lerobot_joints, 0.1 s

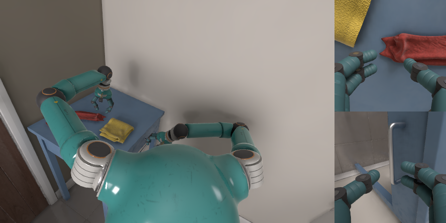R joints 87 49 -74 127 46 -62 44, 424 34 780, 30 49 -82, 43 70 57, 30, tips 0 -24 146, 12 23 146, -12 23 147. L joints 103 69 -71 78 -91 93 120, 599 333 876, 0 11 -99, 4 99 11, 38, tips 0 28 146, 12 -27 147, -12 -27 147. Torso joints 387. Base. Camera -223 123 1530, 78 -16 -60, -8 -98 16
{"right_j1.pos": 87.0, "right_j2.pos": 49.1, "right_j3.pos": -73.5, "right_j4.pos": 127.0, "right_j5.pos": 45.9, "right_j6.pos": -62.2, "right_j7.pos": 44.1, "right_grip.pos": 24, "right_thumb_x.pos": 0.0, "right_thumb_y.pos": -24.0, "right_thumb_z.pos": 145.6, "right_index_x.pos": 11.5, "right_index_y.pos": 23.0, "right_index_z.pos": 146.4, "right_middle_x.pos": -11.5, "right_middle_y.pos": 23.1, "right_middle_z.pos": 146.7, "left_j1.pos": 103.5, "left_j2.pos": 69.2, "left_j3.pos": -71.1, "left_j4.pos": 78.4, "left_j5.pos": -91.4, "left_j6.pos": 93.1, "left_j7.pos": 120.5, "left_grip.pos": 30, "left_thumb_x.pos": 0.0, "left_thumb_y.pos": 28.1, "left_thumb_z.pos": 145.8, "left_index_x.pos": 11.5, "left_index_y.pos": -26.8, "left_index_z.pos": 146.7, "left_middle_x.pos": -11.5, "left_middle_y.pos": -26.9, "left_middle_z.pos": 146.7, "t1.pos": 387.1, "forward.pos": 0.0, "left.pos": 0.0, "turn_left.pos": 0.0}

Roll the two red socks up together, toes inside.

{"right_j1.pos": 87.1, "right_j2.pos": 49.0, "right_j3.pos": -73.6, "right_j4.pos": 126.9, "right_j5.pos": 46.0, "right_j6.pos": -62.3, "right_j7.pos": 44.1, "right_grip.pos": 24, "right_thumb_x.pos": 0.0, "right_thumb_y.pos": -24.1, "right_thumb_z.pos": 145.6, "right_index_x.pos": 11.5, "right_index_y.pos": 23.1, "right_index_z.pos": 146.4, "right_middle_x.pos": -11.5, "right_middle_y.pos": 23.2, "right_middle_z.pos": 146.7, "left_j1.pos": 101.0, "left_j2.pos": 69.9, "left_j3.pos": -71.4, "left_j4.pos": 79.3, "left_j5.pos": -92.2, "left_j6.pos": 90.7, "left_j7.pos": 120.3, "left_grip.pos": 36, "left_thumb_x.pos": 0.0, "left_thumb_y.pos": 34.1, "left_thumb_z.pos": 145.8, "left_index_x.pos": 11.5, "left_index_y.pos": -32.8, "left_index_z.pos": 146.7, "left_middle_x.pos": -11.5, "left_middle_y.pos": -32.9, "left_middle_z.pos": 146.7, "t1.pos": 387.1, "forward.pos": 0.1, "left.pos": 0.0, "turn_left.pos": 0.0}
